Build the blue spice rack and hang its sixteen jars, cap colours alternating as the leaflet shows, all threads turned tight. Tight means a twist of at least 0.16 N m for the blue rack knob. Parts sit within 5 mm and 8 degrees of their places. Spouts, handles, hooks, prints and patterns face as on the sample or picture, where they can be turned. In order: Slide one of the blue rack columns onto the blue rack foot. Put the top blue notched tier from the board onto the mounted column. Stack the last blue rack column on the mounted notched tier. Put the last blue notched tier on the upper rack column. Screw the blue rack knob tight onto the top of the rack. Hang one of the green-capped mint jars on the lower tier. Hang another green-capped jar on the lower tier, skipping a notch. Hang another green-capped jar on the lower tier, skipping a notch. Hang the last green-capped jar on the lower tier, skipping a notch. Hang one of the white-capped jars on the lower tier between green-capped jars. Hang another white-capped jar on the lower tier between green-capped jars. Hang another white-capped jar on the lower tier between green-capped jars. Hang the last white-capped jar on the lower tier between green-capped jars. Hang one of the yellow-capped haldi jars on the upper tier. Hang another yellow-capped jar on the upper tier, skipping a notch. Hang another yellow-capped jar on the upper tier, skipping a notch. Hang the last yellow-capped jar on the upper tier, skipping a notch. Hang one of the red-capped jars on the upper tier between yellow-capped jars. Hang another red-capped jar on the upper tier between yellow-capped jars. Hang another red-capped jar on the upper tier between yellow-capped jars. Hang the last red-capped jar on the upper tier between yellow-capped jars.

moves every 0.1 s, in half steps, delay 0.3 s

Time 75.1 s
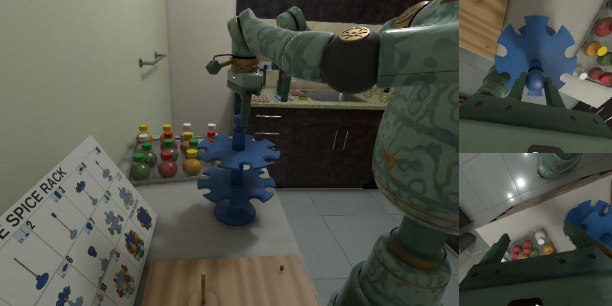C526 R549550472500600500491500400110e602523512 L513557419500600500474500596037e548510356

L497512496498602500500
L495510497498610500500
L495510497498596500500
L495510497498568500500
L497512496498546500500
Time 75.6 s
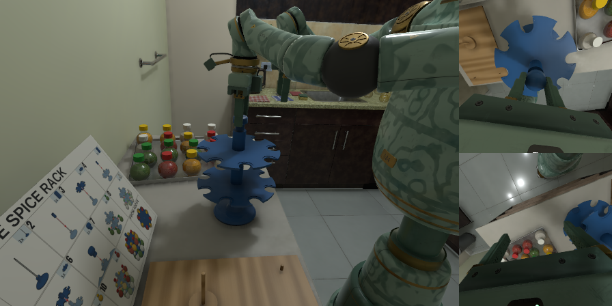C526 R549550472500600500491500400110e602523512 L513557419500600500541500591037e549511357

L498510498498538500500
L496510499498538500500
L496510499498538500500
L498512498498552500500
L498512498500582500500
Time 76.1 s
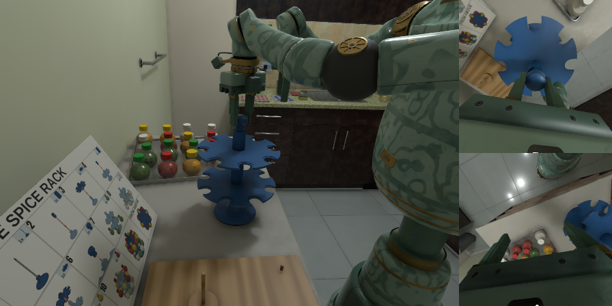C526 R549550472500600500491500400110e602523512 L513557419500600500584500554037e549513357

L498510498500580500500
L498510498498544500500
hold
hold
L498506500500500500500
